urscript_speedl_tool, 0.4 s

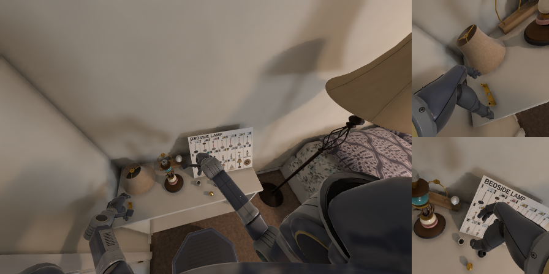R -38 679 351, -21 98 -1, -5 0 100, 58, tips 15 10 124, 24 83 126, 6 83 125, -10 40 66, -22 40 59. L -433 831 183, 0 100 0, 29 0 -96, 96, tips 15 10 124, 24 -103 125, 6 -103 125, -10 -40 66, -21 -39 60. Base. Camera 902, 0 77 64, 100 0 0

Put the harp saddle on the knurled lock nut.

speedl(in_tool([0.000, 0.000, 0.000, 0.00, 0.00, 0.00]), a=5) # right
rq_move(100) # right
set_thumb([0.000, 0.000, 0.000]) # right
set_index([0.000, 0.000, 0.000]) # right
set_middle([0.000, 0.000, 0.000]) # right
set_ring([0.000, 0.000, 0.000]) # right
set_little([0.000, 0.000, 0.000]) # right
speedl(in_tool([-0.015, -0.014, 0.033, 0.00, 0.00, -0.04]), a=5) # left
rq_move(0) # left
set_thumb([0.000, 0.000, 0.000]) # left
set_index([0.000, 0.000, 0.000]) # left
set_middle([0.000, 0.000, 0.000]) # left
set_ring([0.000, 0.000, 0.000]) # left
set_little([0.000, 0.000, 0.000]) # left
set_base([0.000, 0.000, 0.000])
